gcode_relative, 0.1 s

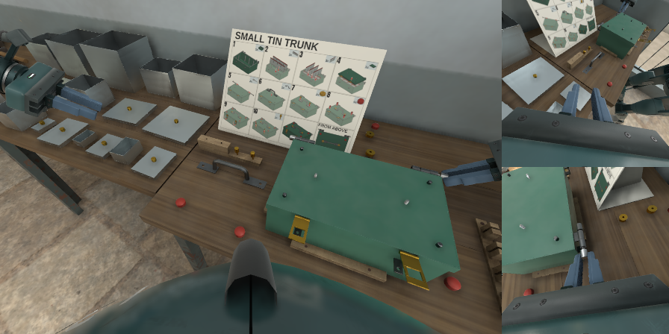R 418 -434 905, 27 65 -71, 92 -39 0, 12. L 538 352 997, 8 -82 -57, -100 -9 0, 24. Base. Head 0 48. Camera 108 0 1285, 67 0 -74, 0 -100 0

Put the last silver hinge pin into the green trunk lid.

T1 G91 G1 X1.2 Y2.5 Z0.4 A0.0 B0.0 C0.0 S0.0
